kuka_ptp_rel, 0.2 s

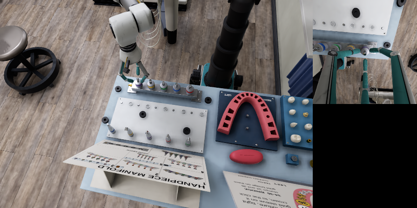R joints 9 58 -14 123 61 -104 149, 424 -402 85, 0 0 -100, -41 -91 0, 36, tips 0 -24 199, 22 11 199, -21 13 199. Torso joints 490. Base. Camera 905 -146 868, -42 -17 -89, -22 97 -8

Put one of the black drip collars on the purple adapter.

PTP_REL {A1 0.66, A2 4.92, A3 0.57, A4 -3.29, A5 4.02, A6 3.15, A7 -6.19}
GRIP(37.8)
SET_thumb({thumb_x 0.0, thumb_y -1.0, thumb_z 0.4})
